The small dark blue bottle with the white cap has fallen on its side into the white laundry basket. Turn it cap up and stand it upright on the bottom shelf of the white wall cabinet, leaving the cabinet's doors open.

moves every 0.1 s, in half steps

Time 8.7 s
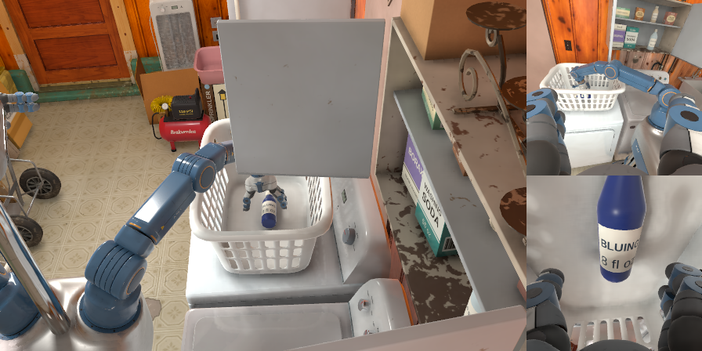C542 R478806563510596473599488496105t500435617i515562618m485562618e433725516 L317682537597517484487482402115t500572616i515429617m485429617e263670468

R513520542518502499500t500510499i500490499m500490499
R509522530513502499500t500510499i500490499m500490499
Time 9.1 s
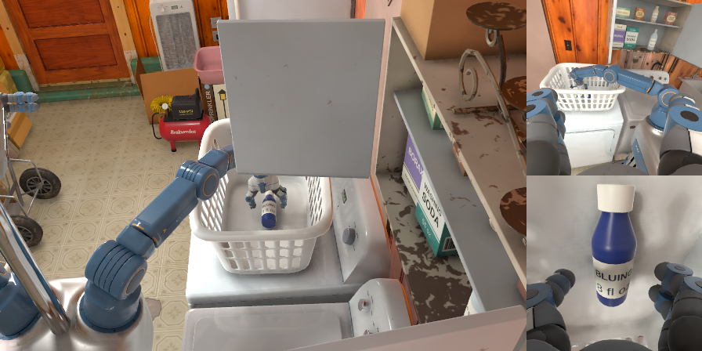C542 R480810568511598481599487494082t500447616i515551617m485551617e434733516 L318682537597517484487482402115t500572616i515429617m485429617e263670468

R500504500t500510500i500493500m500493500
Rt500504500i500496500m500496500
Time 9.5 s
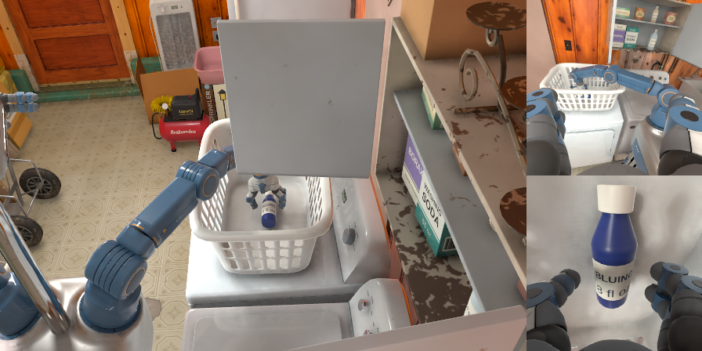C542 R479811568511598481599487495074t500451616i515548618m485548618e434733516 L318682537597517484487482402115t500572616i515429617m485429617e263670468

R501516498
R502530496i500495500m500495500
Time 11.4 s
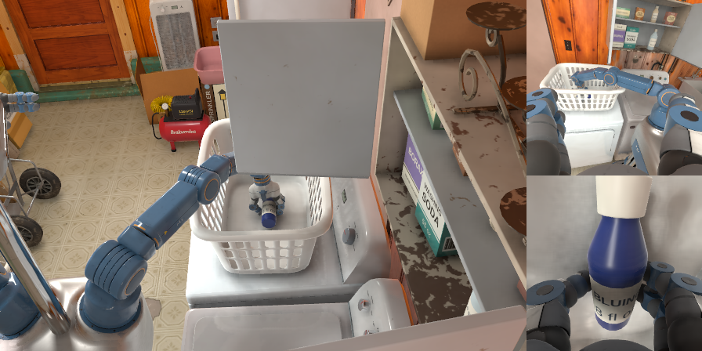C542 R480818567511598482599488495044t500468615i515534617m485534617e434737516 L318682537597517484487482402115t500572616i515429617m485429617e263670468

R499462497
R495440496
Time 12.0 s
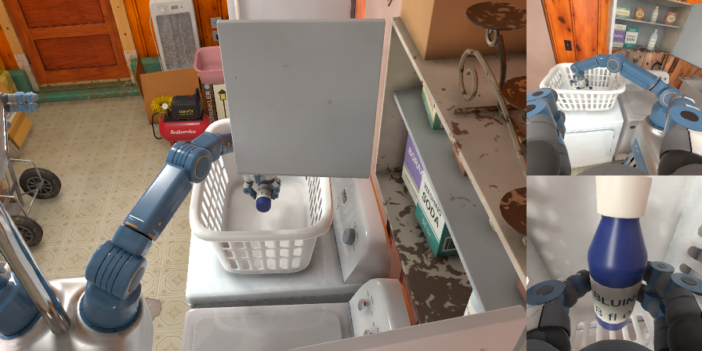C542 R476792564513598483599485493044t500468615i515534617m485534617e431714513 L318682537597517484487482402115t500572616i515429617m485429617e263670468

R468398474500506494500
R462400471500508494500
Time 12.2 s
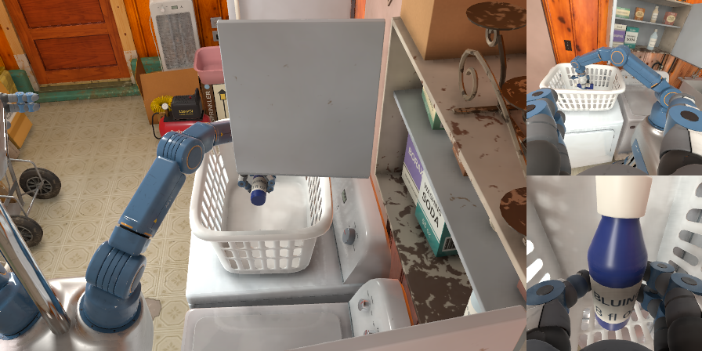C542 R472782562515597483598483491044t500468615i515534617m485534617e428702510 L318682537597517484487482402115t500572616i515429617m485429617e263670468

R458404470503508493500
R456406464503508493500
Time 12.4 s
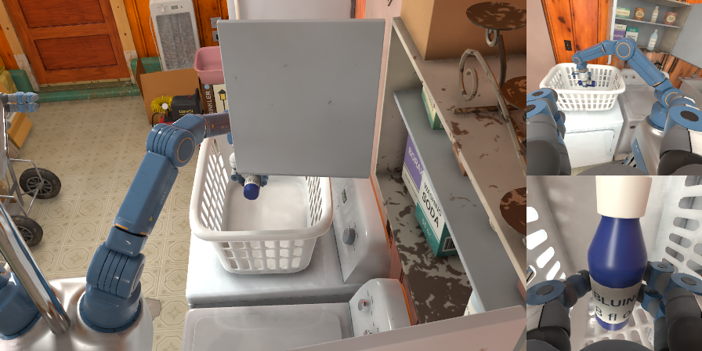C542 R468771558518597484597480487044t500468615i515534617m485534617e424692505 L318682537597517484487482402115t500572616i515429617m485429617e263670468

R453408463503508493500
R449414461504508491500
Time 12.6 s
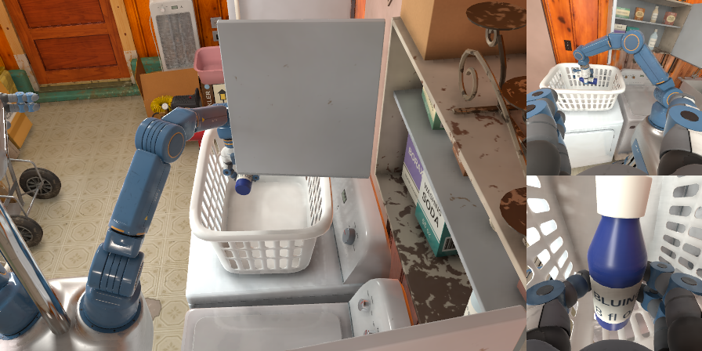C542 R462762554520597485596478484044t500468615i515534617m485534617e420683499 L318682537597517484487482402115t500572616i515429617m485429617e263670468

R452422460502508490500
R460438466501508492500
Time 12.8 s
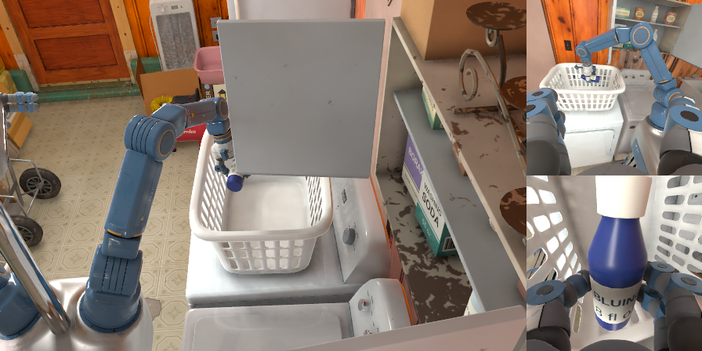C542 R457754550523596486595474481044t500468615i515534617m485534617e417675492 L317682537597517484487482402115t500572616i515429617m485429617e263670468

R471456475502506494500
R486478486
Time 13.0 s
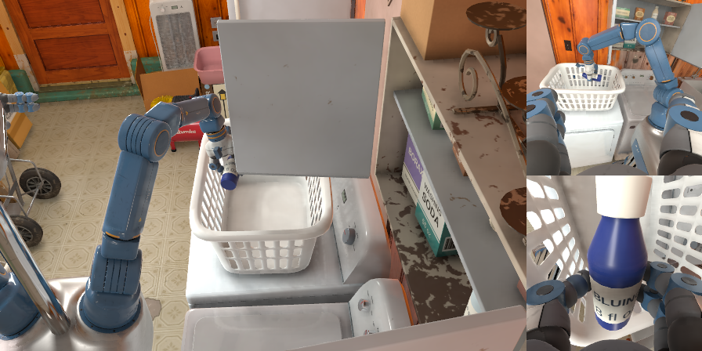C542 R455750547525596486594473479044t500468615i515534617m485534617e415671488 L317682537597517484487482402115t500572616i515429617m485429617e263670468

R495492496
hold
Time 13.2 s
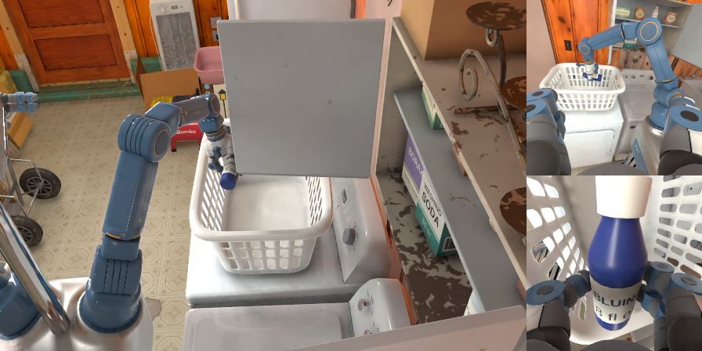C542 R454750547525596486594473479044t500468615i515534617m485534617e415671487 L318682537597517484487482402115t500572616i515429617m485429617e263670468

hold
R488482486502502496500
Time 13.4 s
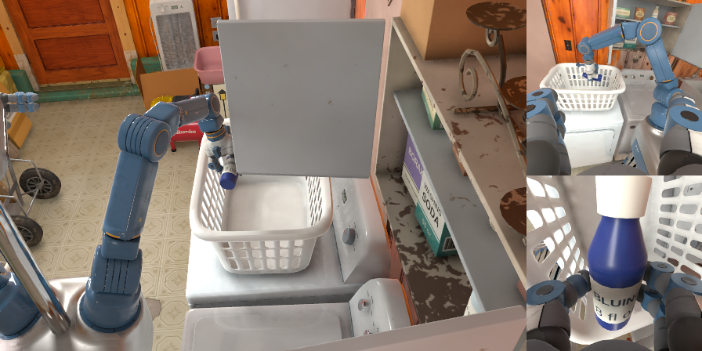C542 R454750547525596486594473479044t500468615i515534617m485534617e415671487 L318682537597517484487482402115t500572616i515429617m485429617e263670468

R475466472503504493500
R459450453506506492500
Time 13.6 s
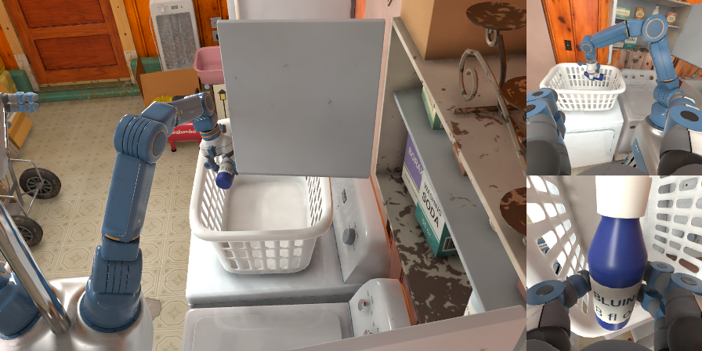C542 R451745543528595487592470477044t500468615i515534617m485534617e414668482 L318682537597517484487482402115t500572616i515429617m485429617e263670468

R451442436506508490500
R451442421508510486500
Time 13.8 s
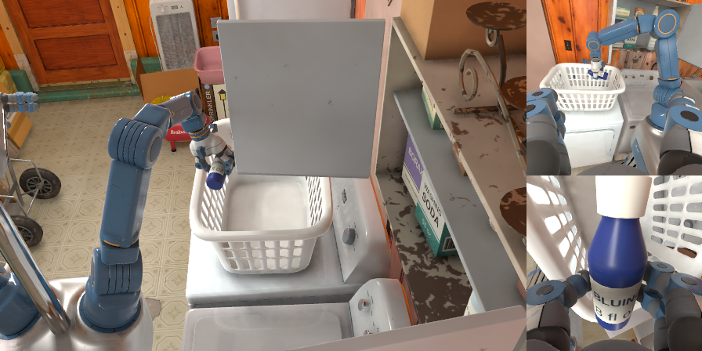C542 R445739536531594489590467473044t500468615i515534617m485534617e414664473 L317682537597517484487482402115t500572616i515429617m485429617e263670468

R454446412508512486500
R466452406509514484500
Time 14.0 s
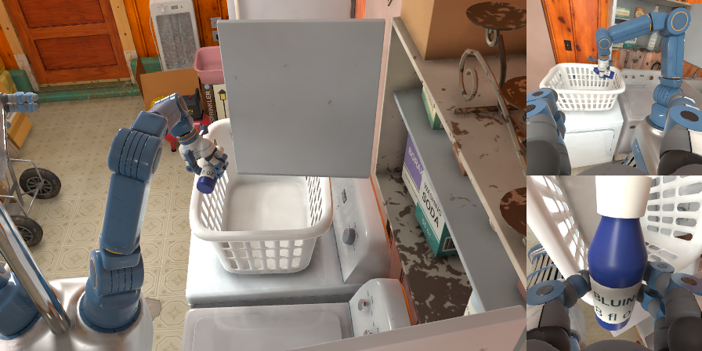C542 R440733526536593491587463467044t500468615i515534617m485534617e417661460 L318682537597517484487482402115t500572616i515429617m485429617e263670468

R478458402510514482500
R493462397511516483500
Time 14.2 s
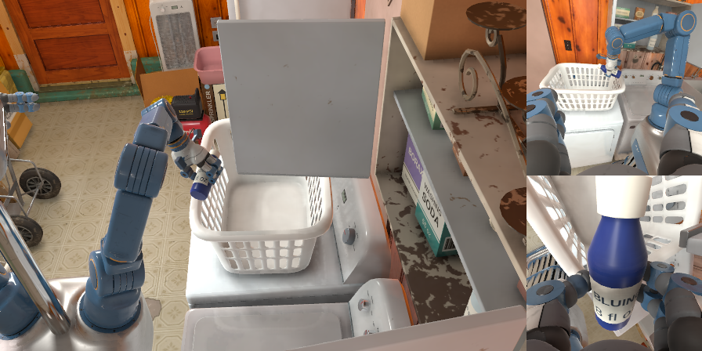C542 R439729515542590493582459461044t500468615i515534617m485534617e422662447 L318682537597517484487482402115t500572616i515429617m485429617e263670468

R511464396511516483500e534524386
R530466398511516483500e526530390
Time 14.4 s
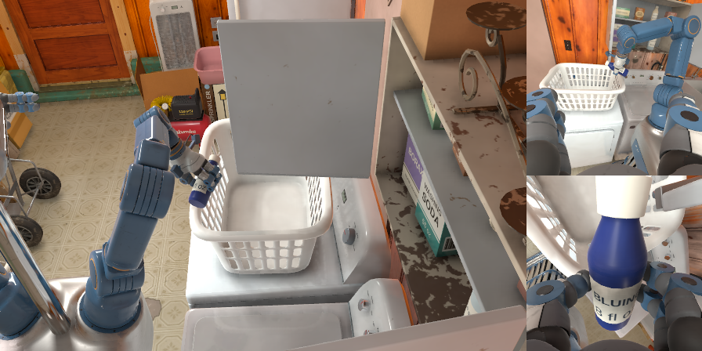C542 R441726504547588495577456455044t500468615i515534617m485534617e427665435 L318682537597517484487482402115t500572616i515429617m485429617e263670468

R545468402512518481500
R557470409514518482500
